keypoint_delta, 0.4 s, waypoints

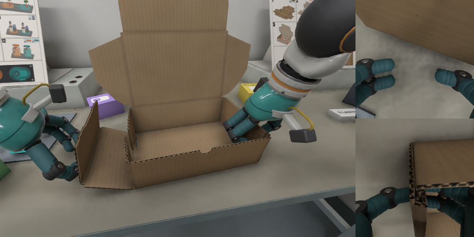R 153 228 266, -10 95 28, -97 -3 -24, 4, tips 0 -9 128, 12 12 130, -12 12 129. L -200 232 214, 34 90 25, 52 4 -85, 48, tips 0 33 130, 12 -32 131, -12 -32 130. Base. Head 0 33. Camera 252, 0 55 84, 100 0 0

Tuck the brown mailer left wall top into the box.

R501501500494501499503501501t500513492i500486491m500487492 L502514500502500497498500504t500500500i500500500m500500500 B500500500
